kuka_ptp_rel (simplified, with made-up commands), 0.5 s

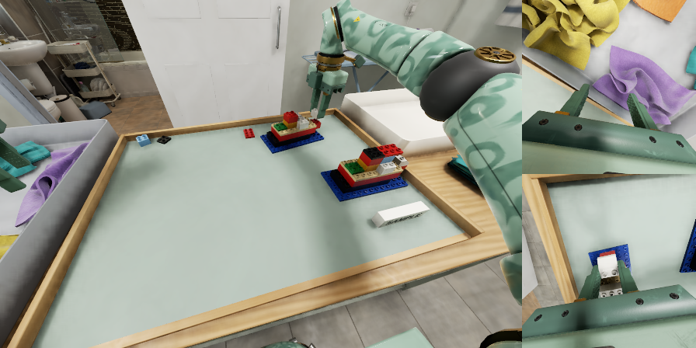R joints 119 29 -97 43 -124 121 54, 684 -324 93, 0 0 -100, -99 -16 0, 30. L joints 121 58 -87 87 146 -133 13, 560 377 115, 0 0 -100, 91 41 0, 69. Torso joints 180. Base. Head -14 46. Camera 219 -20 352, 67 -17 -72, -25 -97 0

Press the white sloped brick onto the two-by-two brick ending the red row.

R: PTP_REL {A1 -1.29, A2 0.86, A3 0.88, A4 2.57, A5 0.04, A6 -1.45, A7 2.58}
R: GRIP(20.6)
L: PTP_REL {A1 0.03, A2 0.02, A3 -0.01, A4 0.05, A5 0.02, A6 -0.01, A7 0.04}
